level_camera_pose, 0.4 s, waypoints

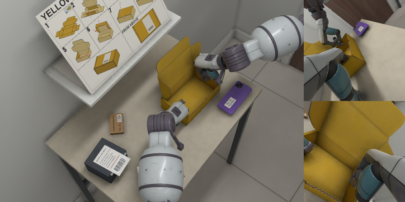R 157 1285 906, 6 100 7, -75 0 66, 0, tips 30 54 100, 27 53 151, 9 54 93. L 10 1314 722, -25 93 26, -64 5 -77, 76, tips 22 -10 153, 30 -106 155, 6 -106 154. Base. Camera 1338, -4 85 53, 100 5 0
R539821477506600507425500566000t500500500i500500500m500500500 L503829430475593526436505423076t500500500i500500500m500500500 B500500500

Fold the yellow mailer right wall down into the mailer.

R539816477503600504425500567000i500500499 L501833430473594522436499423061t500499500i503516500m500501500
